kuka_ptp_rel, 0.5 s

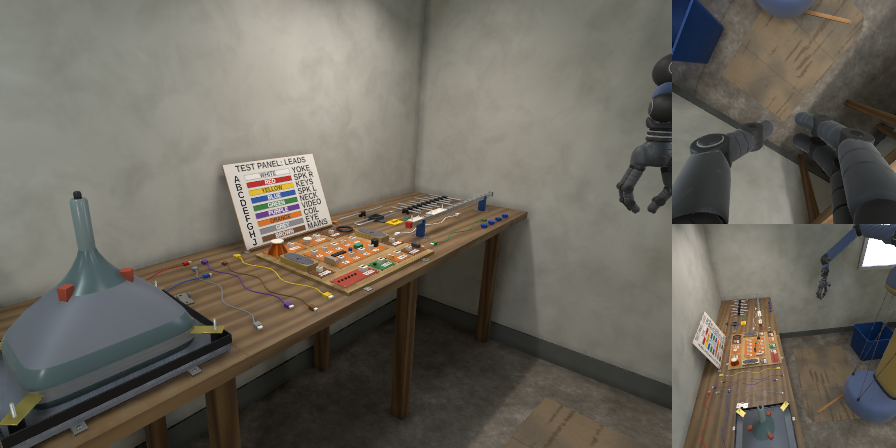R joints 26 92 -59 113 -58 -11 78, 416 -661 941, 1 1 -100, 86 51 2, 26, tips 0 -25 176, 15 23 178, -15 23 178. Torso joints 921. Base. Camera 285 773 1232, 64 -71 -29, -74 -67 0

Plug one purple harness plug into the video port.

PTP_REL {A1 0.19, A2 -0.92, A3 0.28, A4 -1.28, A5 -0.79, A6 0.35, A7 -0.50}
GRIP(25.9)
SET_base({forward 32.8, left -36.0, turn_left 10.49})
